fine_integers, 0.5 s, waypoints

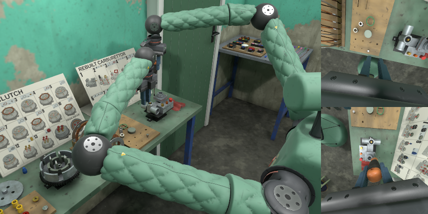R 827 -130 1113, 0 0 -100, 96 29 0, 32. L 732 45 1028, 0 0 -100, 0 -100 0, 21. Base. Camera 49 835 1626, 52 -68 -52, -79 -61 2
82731,-13030,111300,-18669,-25210,11,3182,73247,4529,102756,31373,-61,-3,2081,0,0,0

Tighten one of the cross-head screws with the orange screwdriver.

82706,-13080,111804,-10904,-29529,-28,0,73292,4465,102704,31383,-60,-7,2081,1,4,3
